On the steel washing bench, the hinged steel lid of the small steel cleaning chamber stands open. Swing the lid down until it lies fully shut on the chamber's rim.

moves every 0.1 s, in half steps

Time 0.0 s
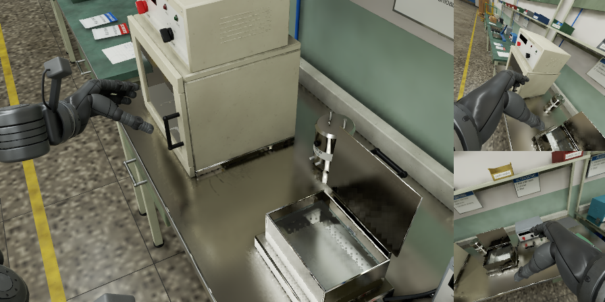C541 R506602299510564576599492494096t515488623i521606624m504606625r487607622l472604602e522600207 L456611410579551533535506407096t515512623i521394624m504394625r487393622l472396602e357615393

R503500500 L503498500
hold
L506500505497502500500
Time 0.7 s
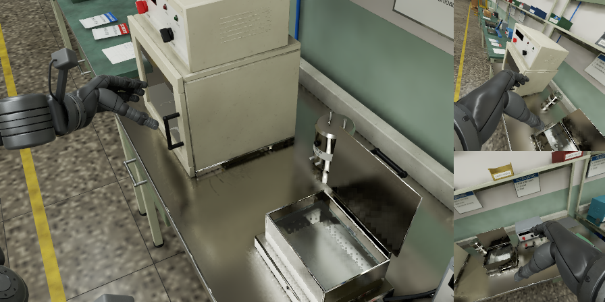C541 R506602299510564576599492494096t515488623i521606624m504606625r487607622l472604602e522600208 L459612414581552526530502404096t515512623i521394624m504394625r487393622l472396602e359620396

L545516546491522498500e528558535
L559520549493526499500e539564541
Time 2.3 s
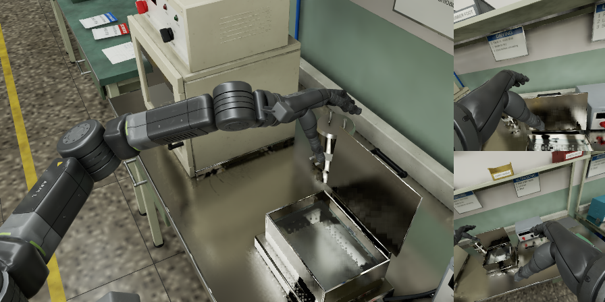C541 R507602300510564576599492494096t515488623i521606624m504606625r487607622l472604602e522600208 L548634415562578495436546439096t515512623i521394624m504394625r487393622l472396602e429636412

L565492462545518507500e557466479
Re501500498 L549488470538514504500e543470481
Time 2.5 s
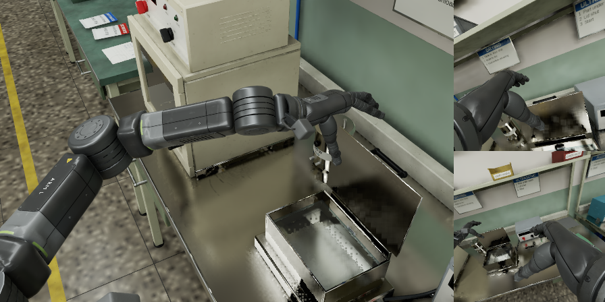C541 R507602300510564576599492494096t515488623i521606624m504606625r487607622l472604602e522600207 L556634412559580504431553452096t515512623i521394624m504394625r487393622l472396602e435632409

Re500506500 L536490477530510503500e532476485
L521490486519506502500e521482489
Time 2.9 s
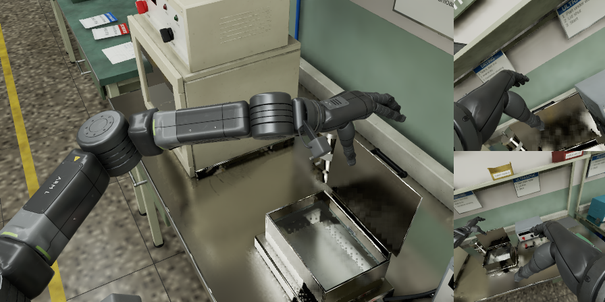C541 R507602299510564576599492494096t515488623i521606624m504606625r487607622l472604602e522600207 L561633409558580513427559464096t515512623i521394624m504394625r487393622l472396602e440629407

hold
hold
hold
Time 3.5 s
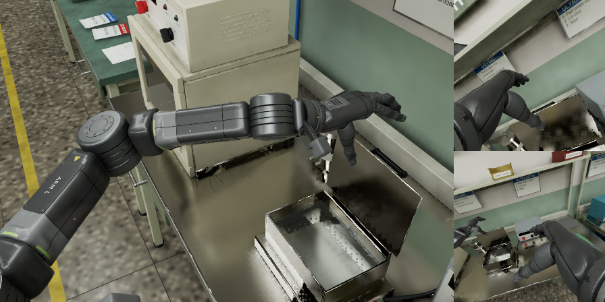C541 R507602300510564576599492494096t515488623i521606624m504606625r487607622l472604602e522600207 L561632409558580513428559464096t515512623i521394624m504394625r487393622l472396602e440629407

hold
L497496498
hold
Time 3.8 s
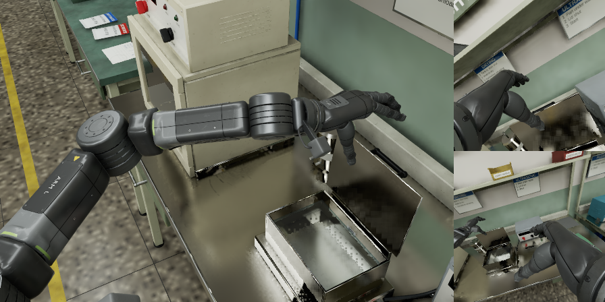C541 R507602300510564576599492494096t515488623i521606624m504606625r487607622l472604602e522600207 L561632409559580513428559464096t515512623i521394624m504394625r487393622l472396602e440629407

hold
L504514501t500496501i500505501m500505500r500505500l500503502
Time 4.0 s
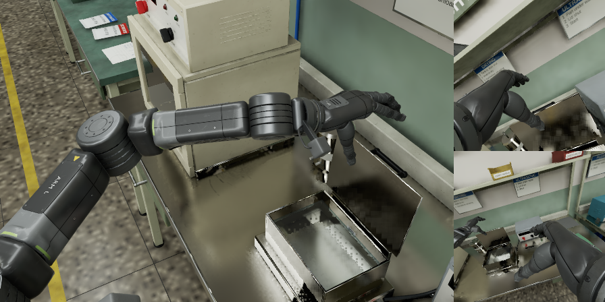C541 R507602300510564576599492494096t515488623i521606624m504606625r487607622l472604602e522600207 L561632409559580513428559464096t515512623i521394624m504394625r487393622l472396602e440629407

L510532503
L518554506i500505501m500505500r500505500l500503502
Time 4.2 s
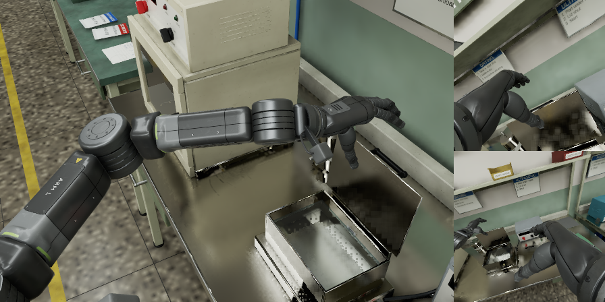C541 R507602299510564576599492494096t515488623i521606624m504606625r487607622l472604602e522600207 L563637409558580513428559464095t515508624i521399625m504398625r488398622l472398604e441630407

L524566509t500495500i500504500m500505500r500505500l500504502
L527574511t500491502i500504501m500502500
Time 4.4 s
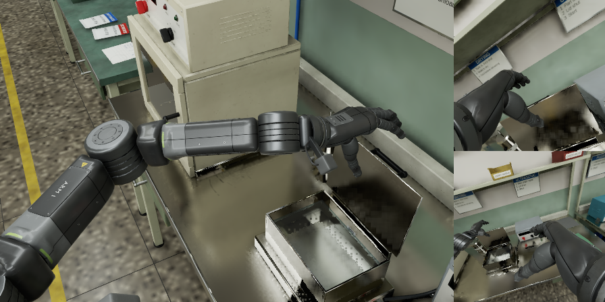C541 R507602300510564576599492494096t515488623i521606624m504606625r487607622l472604602e522600207 L565644411558580513428559464090t515506624i521402626m504401625r488400622l472400605e442634406

L528574509500502500500t500497500i500501500m500502500r500502500l500501500
L527564508t500493501i500503500m500502500r500501500l500501500e520526490
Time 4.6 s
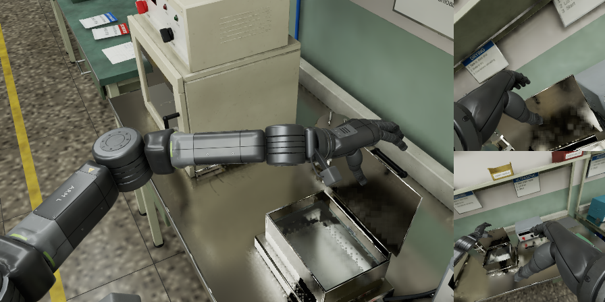C541 R507602300510564576599492494096t515488623i521606624m504606625r487607622l472604602e522600207 L569652412558580513427559464085t515502625i521403626m504401625r488402622l472401605e444638406

L522554504t500486501i500508501m500505500
L516542502t500499500i500501500m500501500l500499500
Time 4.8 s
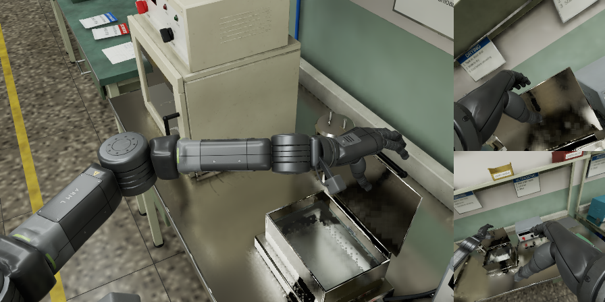C541 R507602300510564576599492494096t515488623i521606624m504606625r487607622l472604602e522600207 L571658412558580513427558465074t515495626i521407626m504404625r488402622l472402605e446640405

L510538500t500506499i500497499l501502501
L502526497i500495499
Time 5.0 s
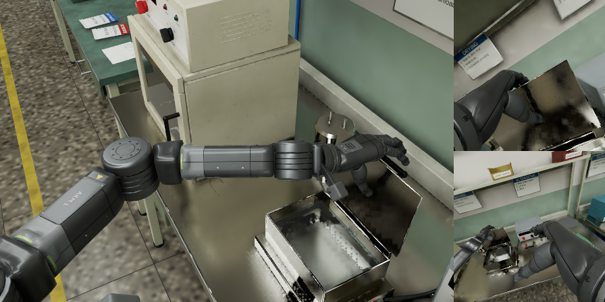C541 R507602299510564576599492494096t515488623i521606624m504606625r487607622l472604602e522600207 L572662412558580513427558465082t515500625i521404626m504403625r488402622l472402606e447642404

L492518494l500501500
L482504491l500499500
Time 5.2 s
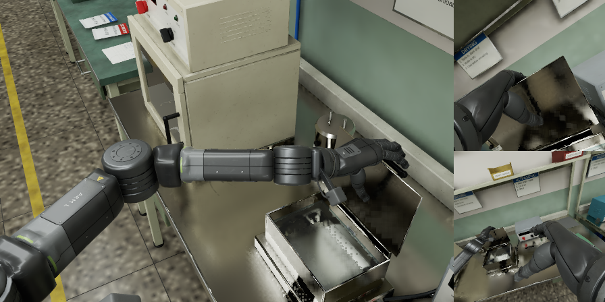C541 R507602300510564576599492494096t515488623i521606624m504606625r487607622l472604602e522600207 L571663412558580513427559465086t515503625i521403625m504403625r488402622l472403606e447644404

L471494485501500498500l500500501
L458488479l500500501
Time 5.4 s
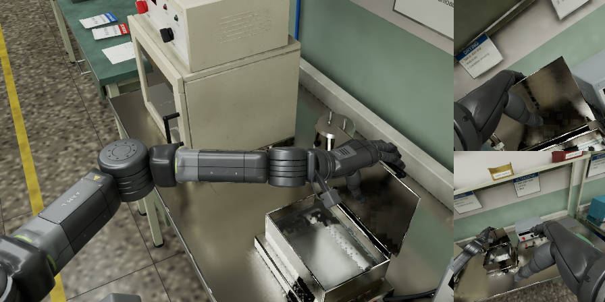C541 R507602300510564576599492494096t515488623i521606624m504606625r487607622l472604602e522600207 L568662410559580513427559465087t515504624i521401625m504403625r488402622l472402606e445644405

L447490474502500497500
L438492469502500497500e450506522
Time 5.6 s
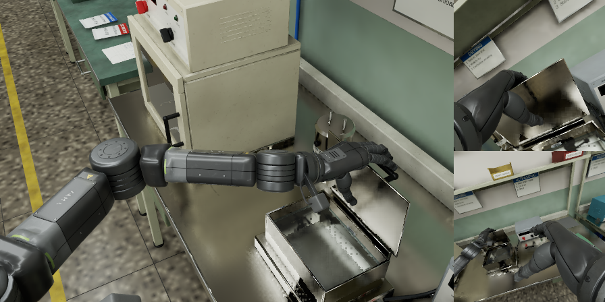C541 R507602299510564576599492494096t515488623i521606624m504606625r487607622l472604602e522600207 L563661408560579514428561466087t515504624i521400625m504403625r488402622l473403606e440645408

L430498466501500496500i500503501e441504523
L429508464501500496500i500504501l500499500
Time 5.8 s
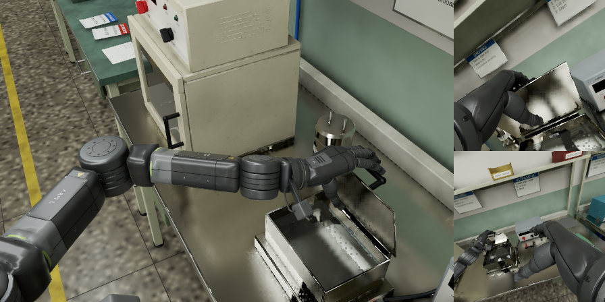C541 R507602299510564576599492494096t515488623i521606624m504606625r487607622l472604602e522600207 L555661404561578514429562466087t515504624i521400625m504402625r488402622l473403606e434645410

L430516466501500496500
L434526468502500497500i500505501
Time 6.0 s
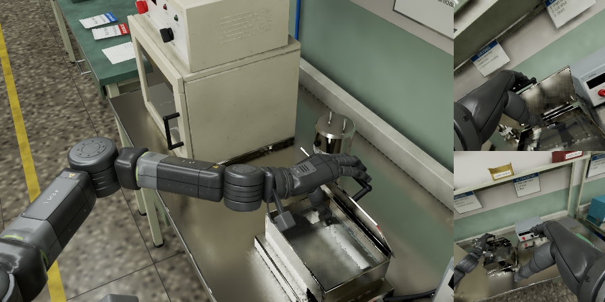C541 R506602299510564576599492494096t515488623i521606624m504606625r487607622l472604602e522600207 L550662402562577515430563466087t515504624i521401625m504402625r488402622l473402606e428647412

L438530469502500497500l499499500
L441538469
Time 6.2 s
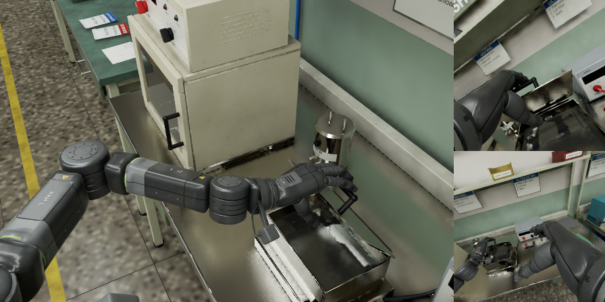C541 R506602300510564576599492494096t515488623i521606624m504606625r487607622l472604602e522600207 L542666398564575516431565467086t515504624i521403626m504402625r488402622l472401605e423650413

L444542471501500496500i500503500
L449548475e458522502
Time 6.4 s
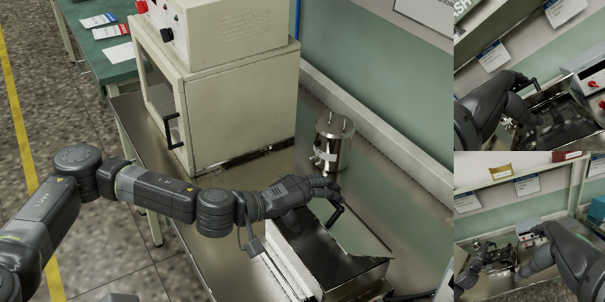C541 R506602300510564576599492494096t515488623i521606624m504606625r487607622l472604602e522600207 L536671395565574516433566467085t515504624i521404626m504402625r488402622l472402606e418653413

L453554476502500497500i499502500e464520500
L460556479502500497500
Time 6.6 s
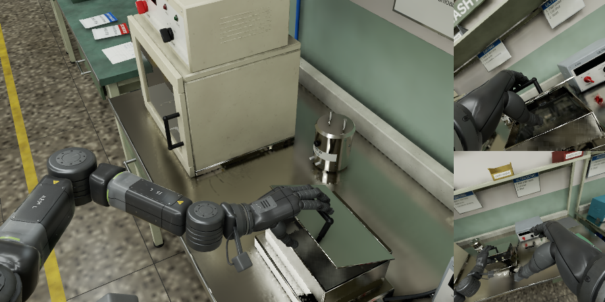C541 R506602300510564576599492494096t515488623i521606624m504606625r487607622l472604602e522600207 L532677393566574517433567467085t515504624i521405625m504402625r488402622l472402606e414655413

L470552484i499501500l500499500
L479544488501502498500i500500501
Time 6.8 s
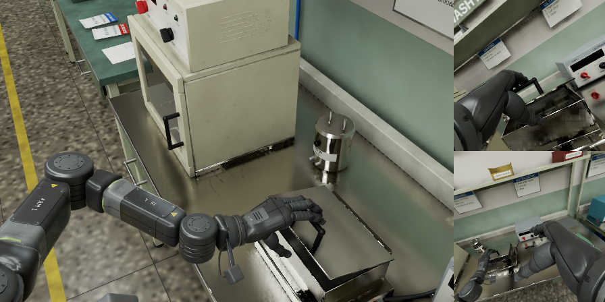C541 R506602300510564576599492494096t515488623i521606624m504606625r487607622l472604602e522600207 L529682392566573517434568468085t515504624i520405625m504402625r488402622l472402606e412658413

L485536490i500499500
L489528494500500500500
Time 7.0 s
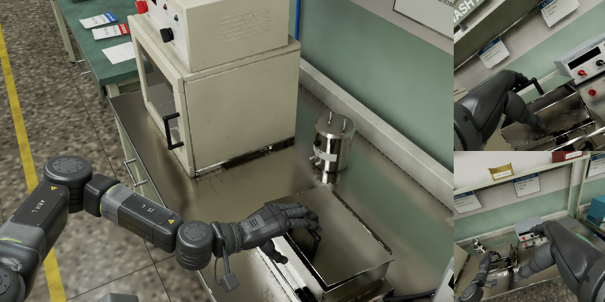C541 R506602300510564576599492494096t515488623i521606624m504606625r487607622l472604602e522600207 L527686391567573517434568468086t515504624i520404626m504402625r488402622l472402605e410659413

L492520494
L495514496
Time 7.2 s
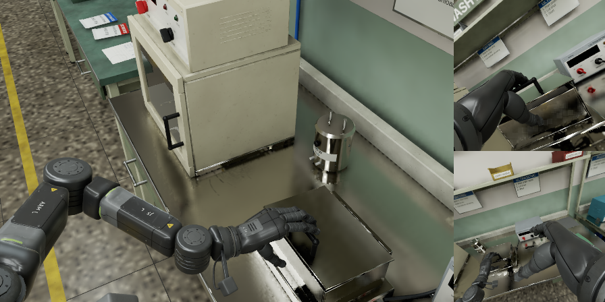C541 R506602300510564576599492494096t515488623i521606624m504606625r487607622l472604602e522600207 L527688390567573517434568468086t515504624i520403625m504402625r488402622l472402605e409661412

L497510498i501500500
L498506499
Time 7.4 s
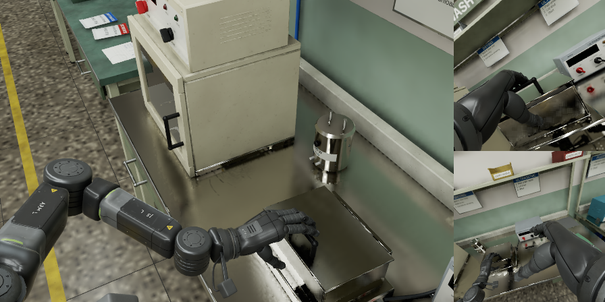C541 R506602300510564576599492494096t515488623i521606624m504606625r487607622l472604602e522600207 L526689390567573517434568468086t515504624i521403625m504402625r488402622l472402605e409661412

L498506499
L498504499
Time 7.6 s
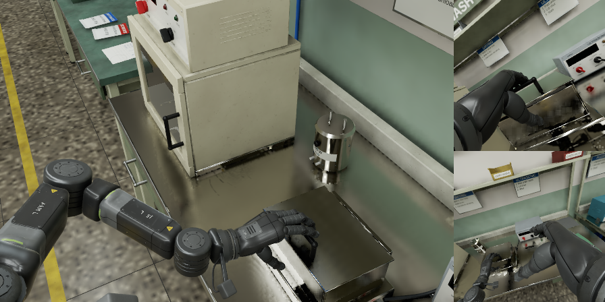C541 R506602300510564576599492494096t515488623i521606624m504606625r487607622l472604602e522600207 L526690390566573517434568468086t515504624i521403625m504402625r488402622l472402605e409661412

L500504497i500499500
L500504497
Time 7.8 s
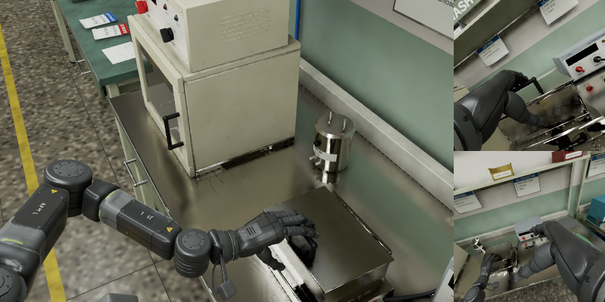C541 R506602300510564576599492494096t515488623i521606624m504606625r487607622l472604602e522600207 L526690390566573517434568468086t515504624i521402625m504402625r488402622l472402605e409662412

L498504499
L498504499
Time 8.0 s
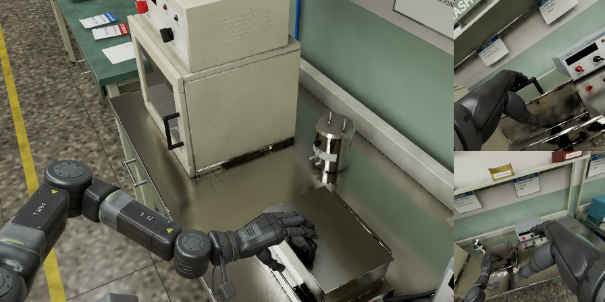C541 R506602299510564576599492494096t515488623i521606624m504606625r487607622l472604602e522600207 L526691390567573517434568468087t515504624i521402625m504402625r488402622l472402605e409662412

L498504499i499501500
L498504499
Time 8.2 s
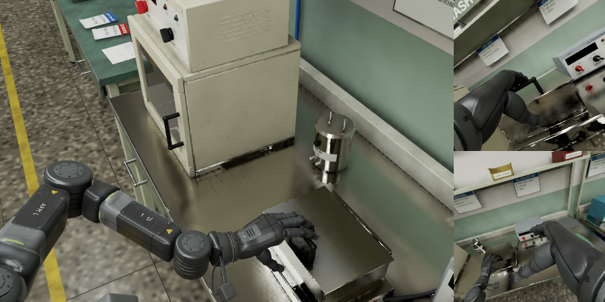C541 R506602299510564576599492494096t515488623i521606624m504606625r487607622l472604602e522600207 L526691390567573517434568468087t515504624i521402625m504402625r488402622l472402605e409662412

L498504499
L498506499l500501501
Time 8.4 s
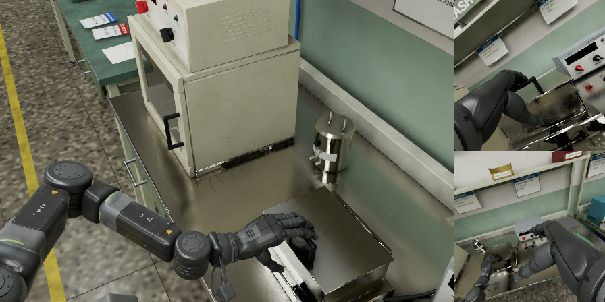C541 R506602299510564576599492494096t515488623i521606624m504606625r487607622l472604602e522600207 L526691390567573517434568468087t515504624i521401625m504402625r488402622l472401605e409662412

L498506499i500502501
L498506499
Li500504501
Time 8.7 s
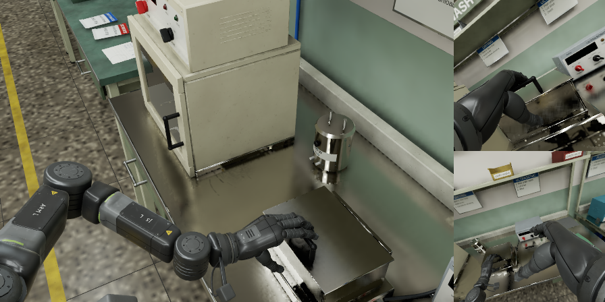C541 R506602299510564576599492494096t515488623i521606624m504606625r487607622l472604602e522600207 L526692390567572518434568468088t515504624i521400625m504402625r488402622l472401605e409663412

Ll500502501
Li500505501
Li500505501l500503501
L496494499
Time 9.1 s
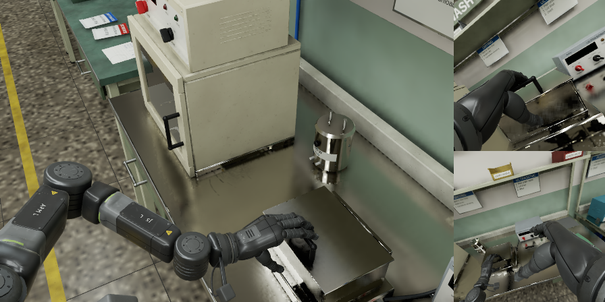C541 R506602299510564576599492494096t515488623i521606624m504606625r487607622l472604602e522600207 L526692390567572518434568468087t515504624i521401625m504402625r488402622l472401605e409663412

L493472502i499506501
L488446506e485466509
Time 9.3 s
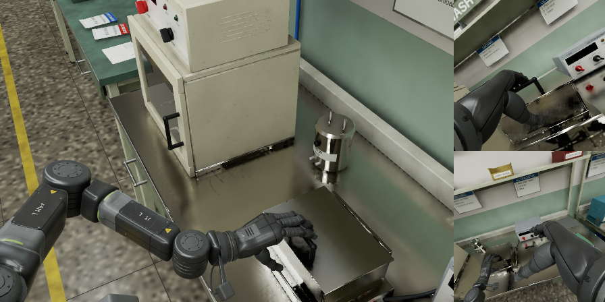C541 R506602299510564576599492494096t515488623i521606624m504606625r487607622l472604602e522600207 L525690390566573517434568468085t515504624i521404626m504402625r488402622l473405607e408662412

L479420511i500502500l499498499e474454510
L472410513i500498500l499496498e465450508
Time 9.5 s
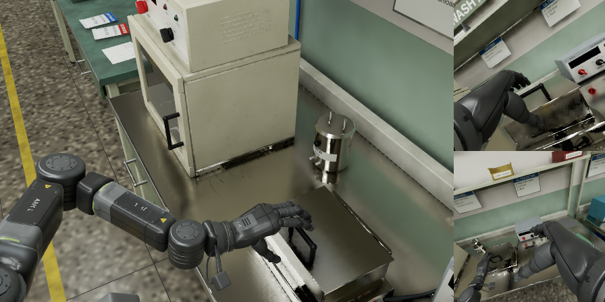C541 R506602300510564576599492494096t515488623i521606624m504606625r487607622l472604602e522600207 L523682392566573517434568468084t515504624i520406626m504402625r488402622l473407608e406657413

L465410516i501497499l499495498
L463420514
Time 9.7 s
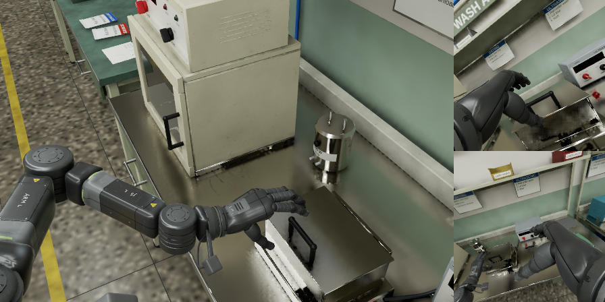C541 R506602300510564576599492494096t515488623i521606624m504606625r487607622l472604602e522600207 L520673394566573517434568468085t515504624i521405626m504402625r488402622l473406607e401652414

L466438514i500498500
L475458509
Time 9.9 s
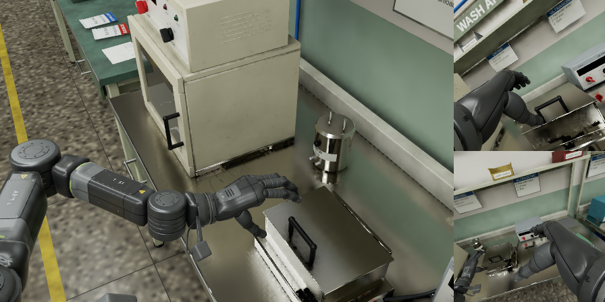C541 R506602299510564576599492494096t515488623i521606624m504606625r487607622l472604602e522600207 L516666395567573517434568468086t515504624i521403625m504402625r488402622l472402606e397649414

L489480504
L498494499498500499500
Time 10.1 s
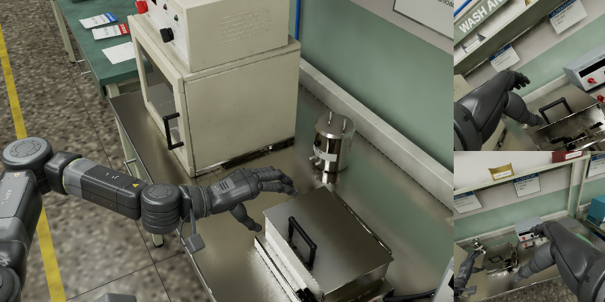C541 R506602300510564576599492494096t515488623i521606624m504606625r487607622l472604602e522600207 L514664396567573517434568468086t515504624i521402626m504402625r488402622l472402606e395647414

hold
hold
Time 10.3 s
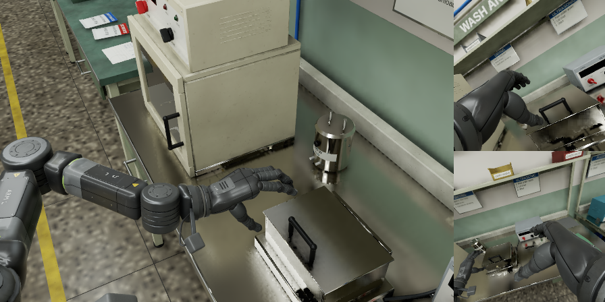C541 R506602300510564576599492494096t515488623i521606624m504606625r487607622l472604602e522600207 L514664396567573517434568467086t515504624i521402626m504402625r488402622l472402606e395647414

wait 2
L503500500
L504500501
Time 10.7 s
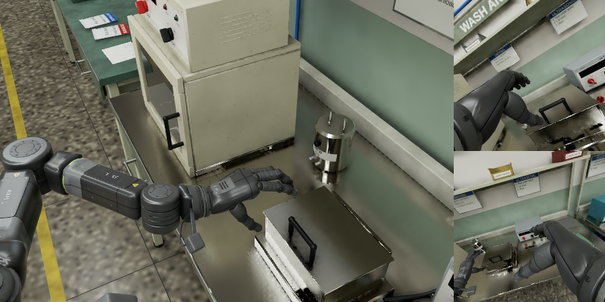C541 R506602300510564576599492494096t515488623i521606624m504606625r487607622l472604602e522600207 L515664396567572517434568467086t515504624i521402626m504402625r488402622l472402606e395648414

hold
hold
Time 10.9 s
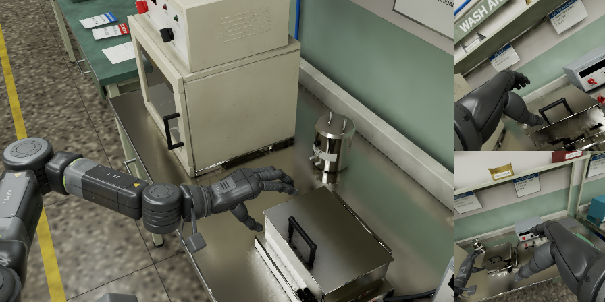C541 R506602300510564576599492494096t515488623i521606624m504606625r487607622l472604602e522600207 L515664396567572517434568467086t515504624i521402626m504402625r488402622l472402606e395648414

hold
hold
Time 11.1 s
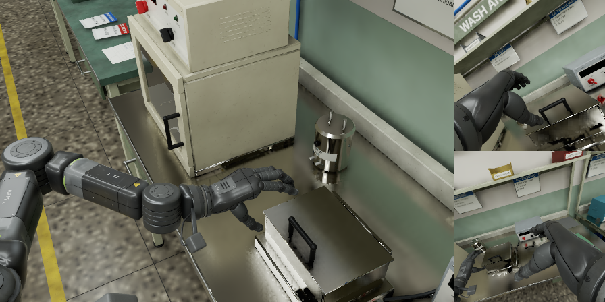C541 R506602300510564576599492494096t515488623i521606624m504606625r487607622l472604602e522600207 L515664396567572517434568467086t515504624i521402626m504402625r488402622l472402606e395648414

hold
hold
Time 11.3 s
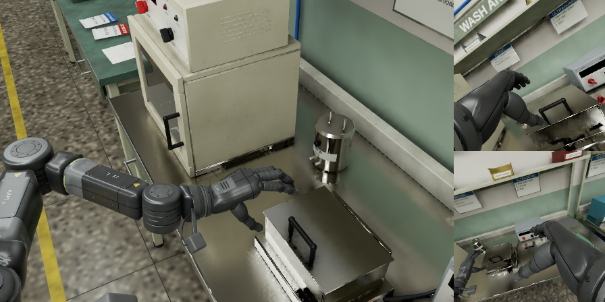C541 R506602300510564576599492494096t515488623i521606624m504606625r487607622l472604602e522600207 L515664396567572517434568467086t515504624i521402626m504402625r488402622l472402606e395648414

hold
hold
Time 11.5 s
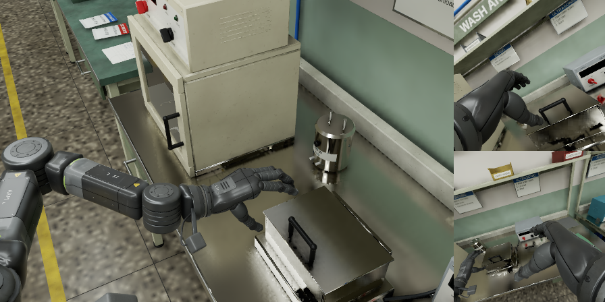C541 R506602300510564576599492494096t515488623i521606624m504606625r487607622l472604602e522600207 L515664396567572517434568467086t515504624i521402626m504402625r488402622l472402606e395648414

done
